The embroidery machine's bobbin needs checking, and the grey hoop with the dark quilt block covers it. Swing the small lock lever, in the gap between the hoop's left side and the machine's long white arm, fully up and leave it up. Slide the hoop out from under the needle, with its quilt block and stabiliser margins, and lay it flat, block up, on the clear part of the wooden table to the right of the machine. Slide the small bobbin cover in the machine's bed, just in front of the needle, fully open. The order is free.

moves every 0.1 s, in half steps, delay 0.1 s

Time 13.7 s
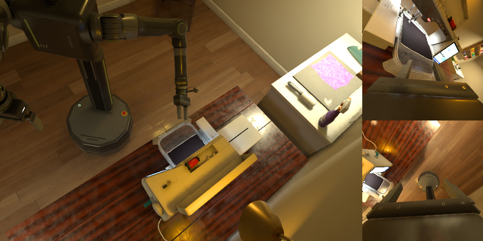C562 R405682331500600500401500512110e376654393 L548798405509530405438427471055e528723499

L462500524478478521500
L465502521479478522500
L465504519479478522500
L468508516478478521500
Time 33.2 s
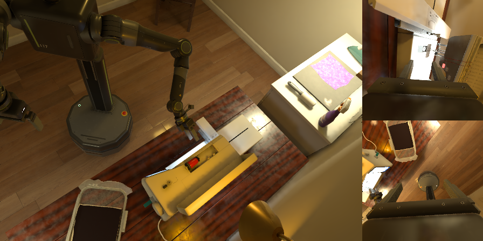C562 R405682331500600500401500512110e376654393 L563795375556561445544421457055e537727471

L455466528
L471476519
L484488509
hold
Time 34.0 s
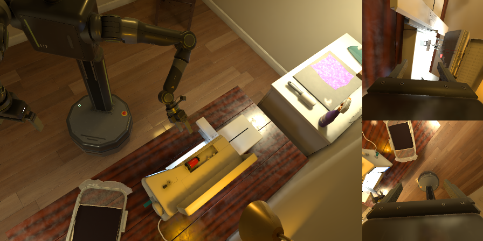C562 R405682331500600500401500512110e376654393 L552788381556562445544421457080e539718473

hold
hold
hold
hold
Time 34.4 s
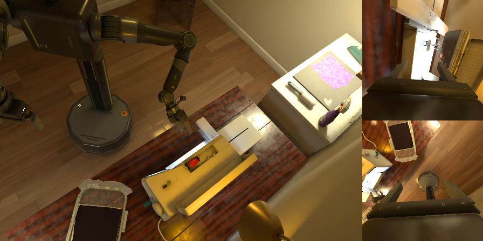C562 R405682331500600500401500512110e376654393 L552788381556562445544421457080e539718473

hold
hold
hold
hold
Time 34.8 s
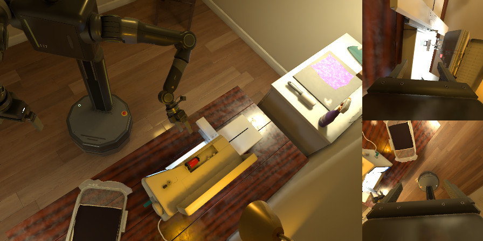C562 R405682331500600500401500512110e376654393 L552788381556562445544421457080e539718473

done
